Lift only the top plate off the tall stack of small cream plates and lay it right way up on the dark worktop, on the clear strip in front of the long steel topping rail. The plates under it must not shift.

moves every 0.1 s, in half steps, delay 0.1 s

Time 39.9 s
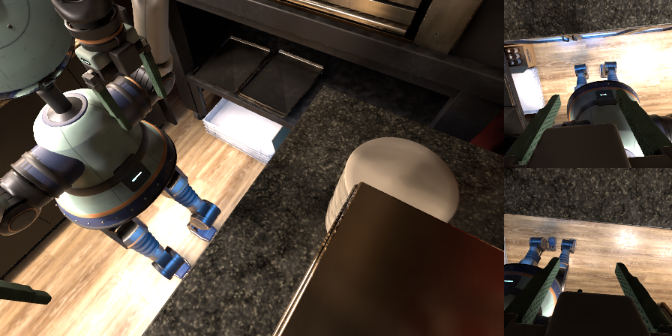C560 R414606251501600500445501417080e351577264 L445594339501600499445500416080e446565404

hold
L512504502496496501500
L528510504489490502500e532512525
L556518507484484501500e548520543
L581524513477480501500e562532556
L595528515475478503500e564540564
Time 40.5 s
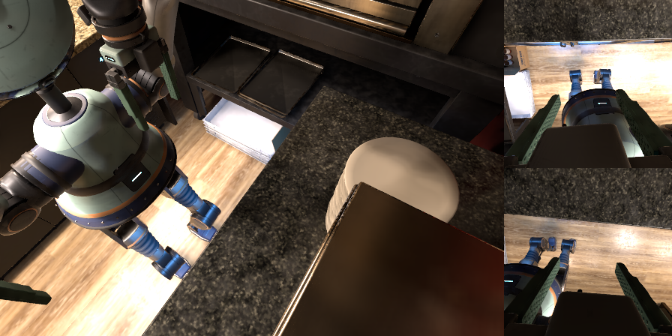C560 R414606251501600500445501417080e350577264 L456597340500599488455489412080e455569412

L597530514473478503500
L598530512473476501500
L598530512475476501500e548552553
L600532510475476503500
L600532510473478503500
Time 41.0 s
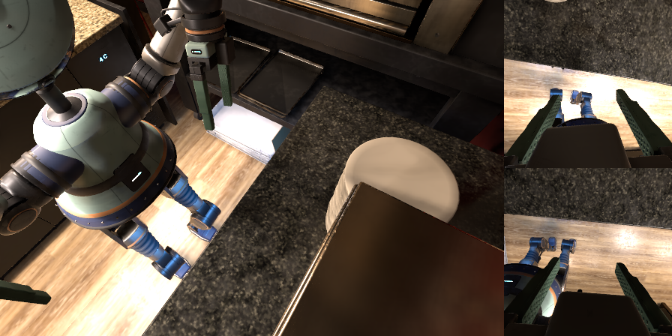C560 R414606251501600500445501417080e350577264 L483605343503593464475465410080e469582427

L600532510473476501500
L598530510475476501500
L599530506475478501500e516540532
L603532505473476503500
L601530504473476503500
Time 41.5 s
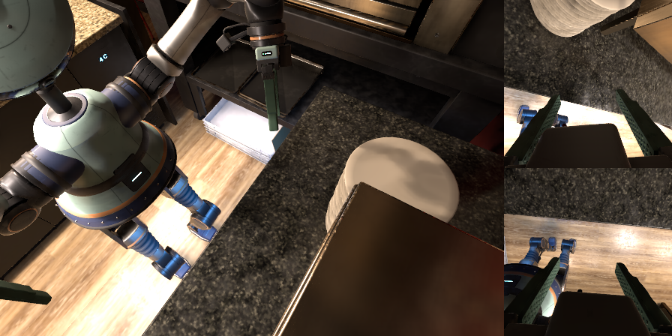C560 R414606251501600500445501417080e350577264 L510613345510581443495443418080e476595437

L601534504475476501500
L600534502475476501500
L600534500473476501500e515532507
L595532497473476501500
L585528495473476501500
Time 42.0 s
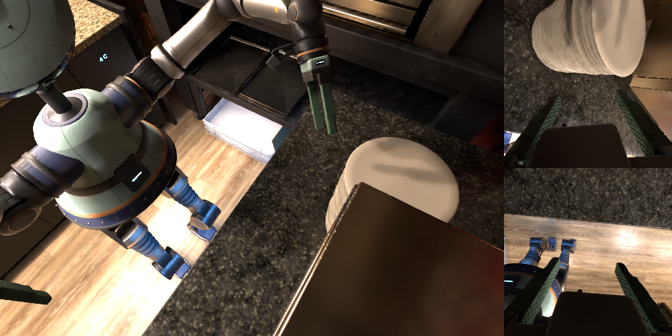C560 R414606251501600500445501417080e350577264 L537622345523566428513425435080e480605440

L566522495477480501500
L544512495484486501500
L521506496490490500500
L507502497
hold
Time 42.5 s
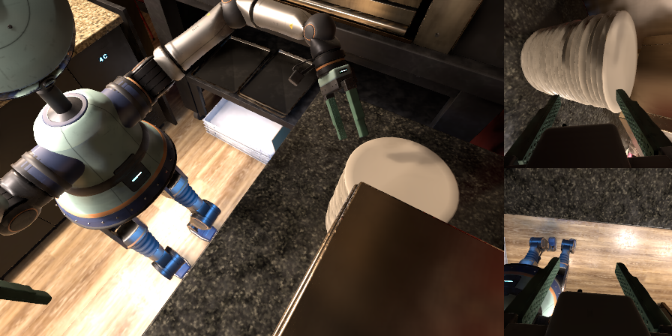C560 R414606251501600500445501417080e351577264 L548626343531556423521417448080e482609440

L500500500
hold
L510504492
L527510479502500500500
L534514472504500503500
L530516473505500503500
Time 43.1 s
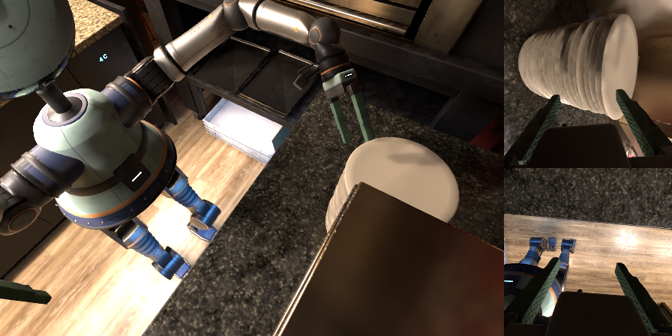C560 R415606251501600500445501417080e351577264 L553627340530557424521418447080e485609434

L520518484504500501500
L507524493
L502520500
L499512504498500500500
L495510513498500500500
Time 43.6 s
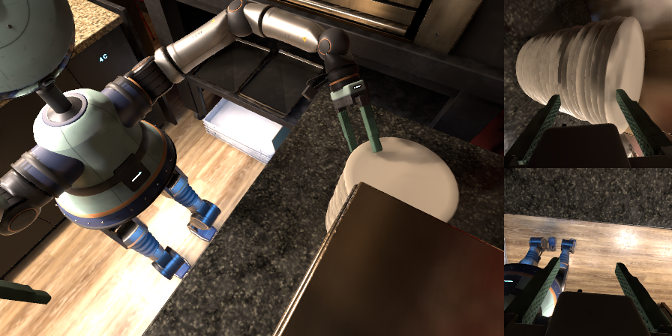C560 R414606251501600500445501417080e351576264 L555631337531557424521418447080e486610432

L488510528498500500500e487506534
L486510538494500499500e483512545
L484512540491500496500
L487512532489500496500
L491512523489500496500
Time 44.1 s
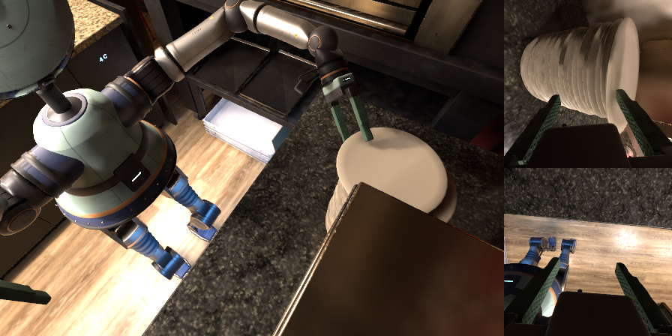C560 R414606251501600500445501417080e350576264 L552631345533549419518413454080e482615443

L496504509483502494500
L500490498477502491485
L504480489474500488500
L505474485470500488473
L505476485470500488500
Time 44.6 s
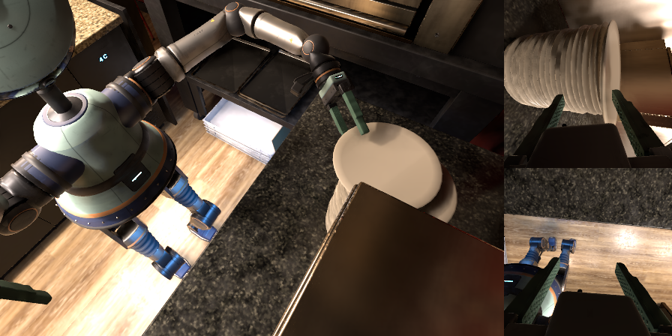C560 R414606251501600500445501417080e351576264 L552628344535527411510404475060e481622448

L507480487470500488475
L504484489472500488500
L504486493472500488500
L503490496479500492500
hold
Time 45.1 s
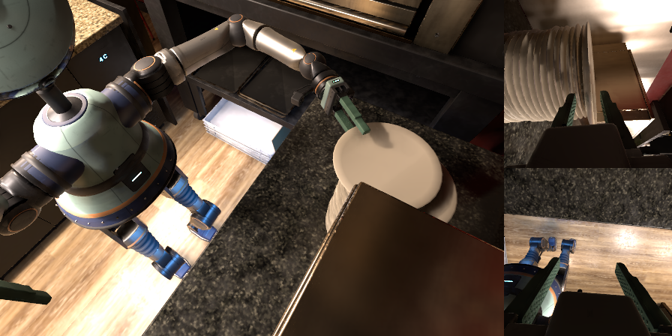C560 R414606251501600500445501417080e350576264 L553624342537501407500400499035e482632449

hold
L498500500500500500466
hold
L500500500
hold
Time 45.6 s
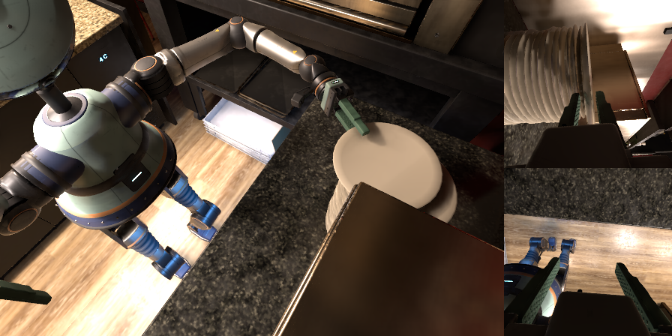C560 R414606251501600500445501417080e350576264 L553624342537500407500400500013e482632449

hold
hold
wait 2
L500490500
L498480502
L487466503500504500500
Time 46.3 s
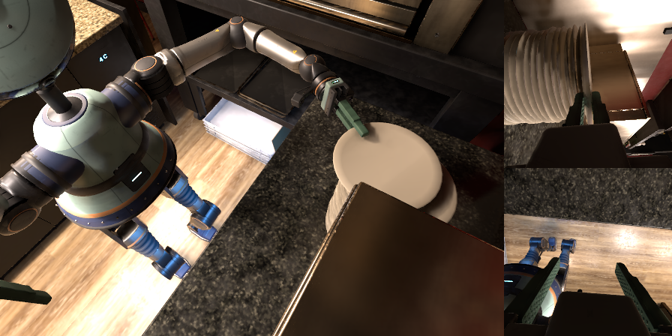C560 R415606251501600500445501417080e350576264 L553623342537501407501400499011e482631449

L472456507498506498500
L449460510500510500500
L430468512502514500500
L412468509510518502500
L403468505519518506500
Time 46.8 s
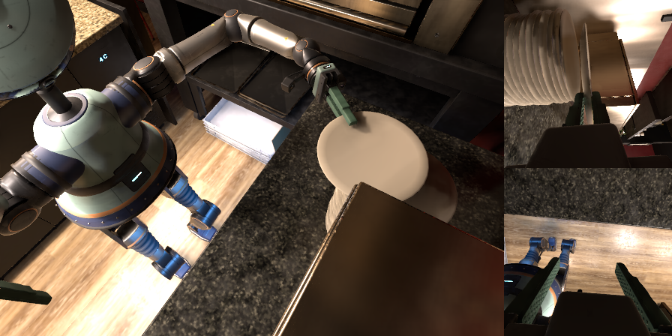C560 R415606251501600500445501417080e351576264 L541614345528505404501400495011e477628455

L401470496521518506500
L403478486519518506500
L403492474514518503500
L408508463506518501500
L418528451500518500500
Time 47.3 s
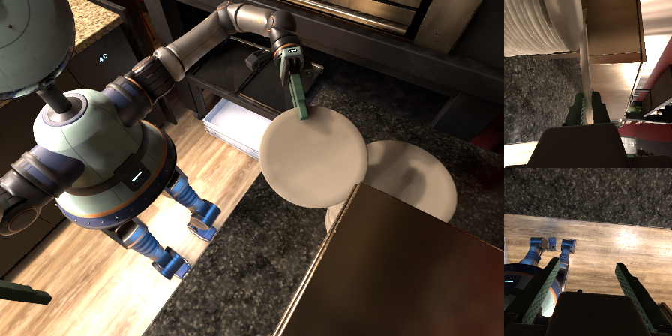C560 R415606251501600500445501417080e351576264 L514611341511524404503403476011e475625456

L432544441498518500500
L444560433498518500500
L455568430498516500500
L465574432498514500500
L470578437498514500500
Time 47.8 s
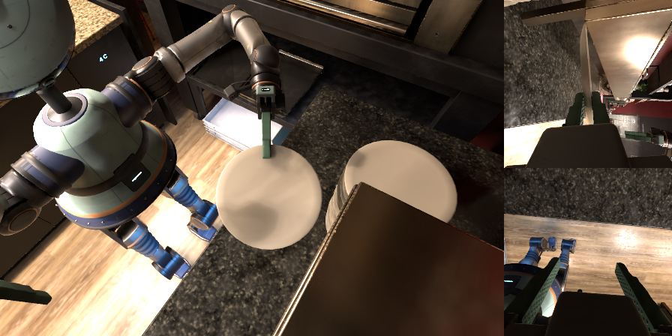C560 R415606251501600500445501417080e351576264 L498625324496524403499403476011e481625449

L476588440500514500500
L481590441500514500500
L485594444498514500500
L484594448498512500500e525552448
L485598452500510500500e521550449
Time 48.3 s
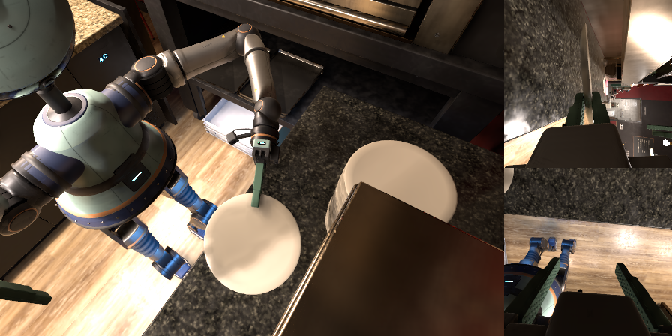C560 R415606251501600500445501417080e350576264 L492650308483524404495403476011e490636435

L487596454500508500500e514564450
L489592465498506500500e504578462
L492580478498504500500e493578476
L494560491e488564487
L496538497e489546496
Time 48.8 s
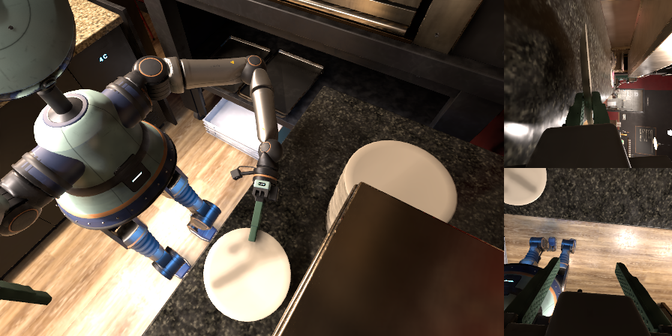C560 R415606251501600500445501417080e351576264 L490674298478525406494403476011e490653425

L498524500e492528498
L500516500498500502500e494518499
Le498506498
hold
hold
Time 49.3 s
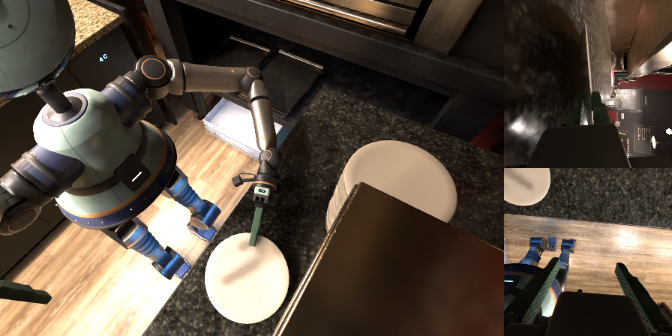C560 R414606251501600500445501417080e351577264 L490679298478522405495402479011e489659425

hold
L500508500506500499510
L498512498509500498509
L501512496513500497500
L500512498517500497505
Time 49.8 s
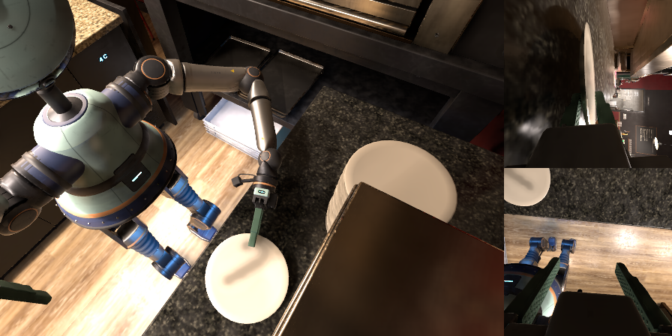C560 R415606251501600500445501417080e351577264 L489681298478526406494403475020e490656424

L502510502523500497500
L501506506526500495508
L502502509528500493500
L503500513528500493504
L505498517524500495500
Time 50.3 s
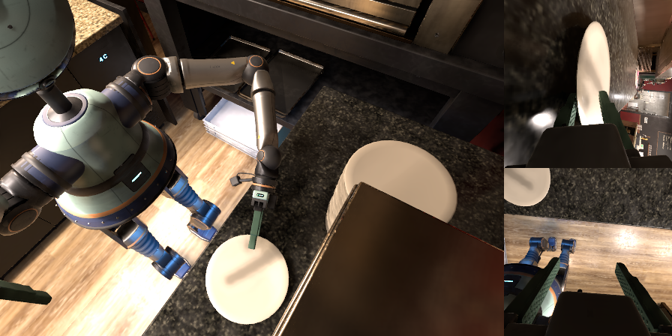C560 R414606251501600500445501417080e351577264 L490683299480548414489412454035e494639420

L505498524519500496503
L507498528513500498500
L508494530506500499500
L508478532
L507462534502500500514
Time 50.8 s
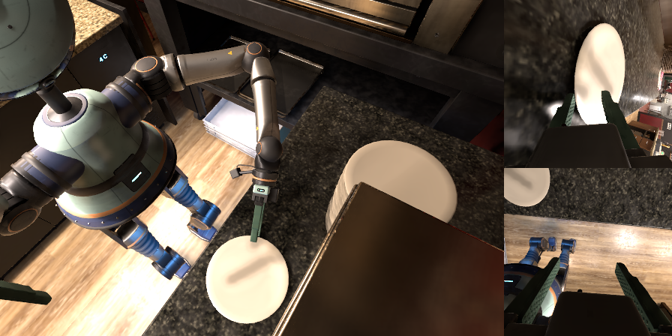C560 R414606251501600500445501417080e351577264 L492682306482558421486419443038e493633424

L509440537
L507426534500500500523
L507428526
L504440519500502500519e493478515
L503458513e494480511
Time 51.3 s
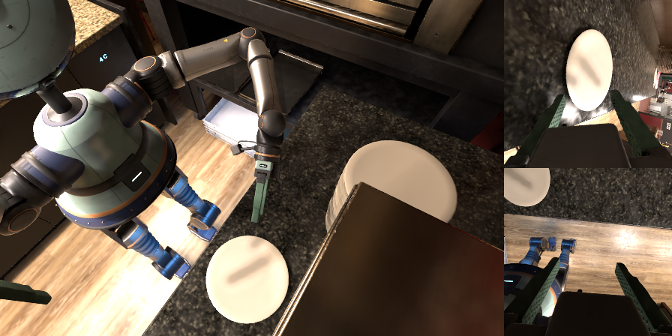C560 R414606251501600500445501417080e350576264 L494665315482559421486419443074e490628433

L501476506
L501490504
hold
hold
hold
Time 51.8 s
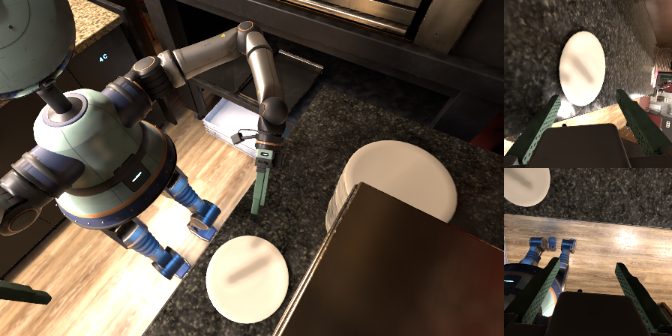C560 R414606251501600500445501417080e351577264 L494660316481559421486419443080e490626434

hold
hold
hold
hold
hold
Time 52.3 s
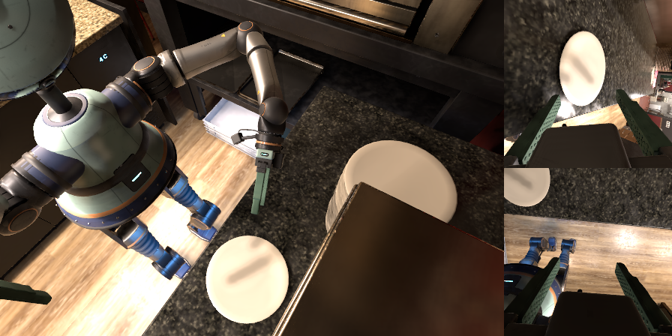C560 R414606251501600500445501417080e351577264 L494660316481559421486419443080e490626434

hold
hold
hold
hold
hold
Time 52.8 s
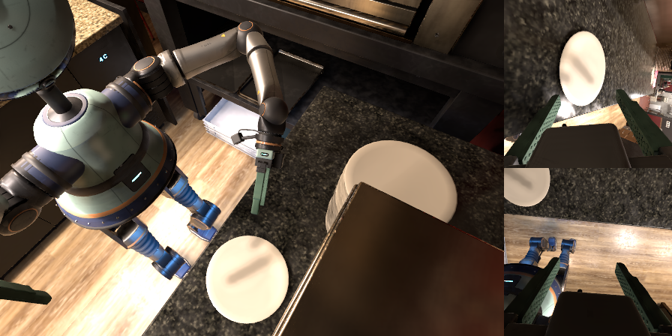C560 R414606251501600500445501417080e351577264 L494660316481559421486419443080e490626434

done
